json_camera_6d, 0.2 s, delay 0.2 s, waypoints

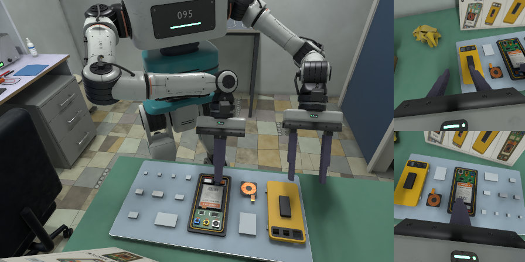R 60 127 692, -4 99 12, -98 -6 18, 0. L 275 115 623, -7 100 2, -98 -7 18, 62. Base. Camera 585, -6 -78 -62
{"right": {"position": [0.060, 0.127, 0.692], "rotation": [-0.182, 0.109, -0.977, -0.982, -0.065, 0.176], "gripper": 0.000}, "left": {"position": [0.275, 0.115, 0.623], "rotation": [-0.182, 0.008, -0.983, -0.981, -0.071, 0.181], "gripper": 0.062}, "base": [0.000, 0.000, 0.000]}

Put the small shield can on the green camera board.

{"right": {"position": [-0.026, 0.119, 0.676], "rotation": [-0.187, 0.118, -0.975, -0.981, -0.074, 0.179], "gripper": 0.036}, "left": {"position": [0.274, 0.114, 0.623], "rotation": [-0.183, 0.008, -0.983, -0.981, -0.070, 0.182], "gripper": 0.062}, "base": [0.000, 0.000, 0.000]}
